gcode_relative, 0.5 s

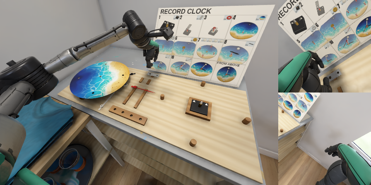R 327 -449 244, 0 0 -100, 100 0 0, 96, tips 15 -12 123, 21 106 124, 4 106 125, -13 107 122, -28 104 102. L 638 177 82, 0 -1 -100, -100 8 0, 16, tips 17 -25 106, 17 -68 107, 6 -44 74, -10 -40 65, -21 -39 59. Base. Head 23 32. Camera 190 35 370, 62 33 -71, 38 -92 -10

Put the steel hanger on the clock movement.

T2 G91 G1 X12.3 Y19.2 Z-33.4 A0.2 B0.0 C-0.3 S17.9
T2 M100 (ring) 0.0 0.1 1.3
